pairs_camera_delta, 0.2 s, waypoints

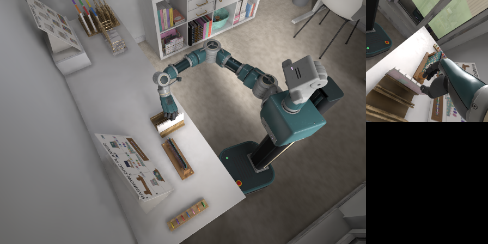R -73 -38 1209, -17 54 82, 55 75 -38, 20, tips 15 29 124, 24 64 125, 6 65 126, -10 40 66, -22 39 59. Base. Camera 1990, -1 -46 -89

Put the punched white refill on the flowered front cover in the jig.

position x=+0 y=+10 z=+18 thumb thumb_x=+0 thumb_y=+0 thumb_z=+0 index index_x=+0 index_y=+0 index_z=+0 middle middle_x=+0 middle_y=+0 middle_z=+0 ring ring_x=+0 ring_y=+0 ring_z=+0 little little_x=+0 little_y=+0 little_z=+0 | base forward=+0 left=+0 turn_left=+0.0
